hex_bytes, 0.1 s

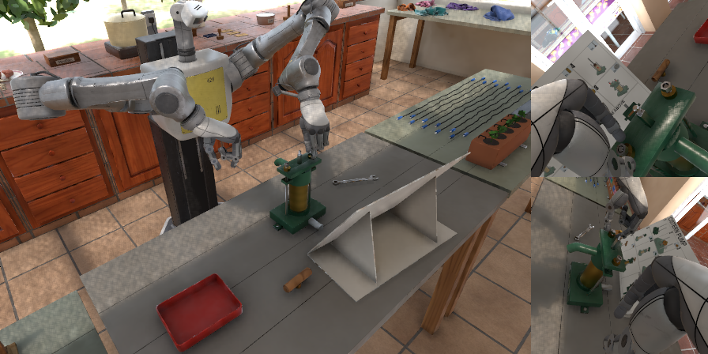R -119 500 789, 0 100 0, 98 0 18, 12, tips 15 31 135, 17 71 136, 7 47 80, -11 43 71. L 119 543 912, 1 100 1, -29 -1 96, 11, tips 15 -32 134, 17 -70 136, 7 -47 78, -11 -43 70. Base. Camera 765, -2 57 82, 100 3 0

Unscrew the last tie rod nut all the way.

8007FB800800800800E2F8008008008008008008008008008008008008057F57FC80E7FD9FEE66800800800800800800800800800800800800800800800
